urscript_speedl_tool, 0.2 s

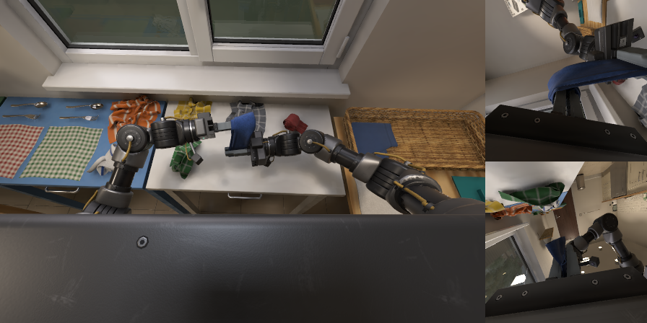R -47 584 320, -99 4 -10, 10 0 -99, 4. L -11 472 348, 98 2 18, -11 88 46, 4. Base. Head 0 64. Camera 1538, 0 90 43, 100 0 0

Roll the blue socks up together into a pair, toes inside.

speedl(in_tool([0.000, 0.000, 0.000, 0.00, 0.00, 0.00]), a=5) # right
rq_move(244) # right
speedl(in_tool([0.005, 0.016, -0.005, -0.06, 0.05, -0.63]), a=5) # left
rq_move(244) # left
set_base([0.000, 0.000, 0.00])
set_head([0.00, 0.00])
